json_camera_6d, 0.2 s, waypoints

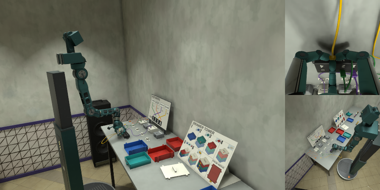R -207 393 1912, 25 92 30, 11 -33 94, 11, tips 0 -15 135, 14 8 135, -9 5 134. Base. Camera 825, -6 -97 -23
{"arm": {"position": [-0.207, 0.393, 1.912], "rotation": [-0.962, 0.200, 0.187, 0.112, -0.335, 0.936], "gripper": 0.011, "thumb": [0.000, -0.015, 0.135], "index": [0.014, 0.008, 0.135], "middle": [-0.009, 0.005, 0.134]}, "base": [0.000, 0.000, 0.000]}

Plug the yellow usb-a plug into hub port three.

{"arm": {"position": [-0.202, 0.389, 1.913], "rotation": [-0.962, 0.198, 0.185, 0.111, -0.335, 0.936], "gripper": 0.000, "thumb": [0.000, -0.008, 0.131], "index": [0.004, 0.001, 0.129], "middle": [-0.001, 0.000, 0.127]}, "base": [0.000, 0.000, 0.000]}
